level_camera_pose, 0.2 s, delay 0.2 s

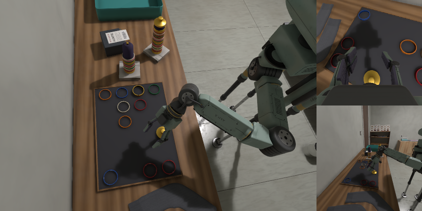R 46 752 199, -48 76 -43, -57 10 81, 68. Base. Camera 841, 9 91 41, 100 -9 0
R511688300452576457443510581068 B500500500

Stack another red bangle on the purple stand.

R515691278459576450432511572068
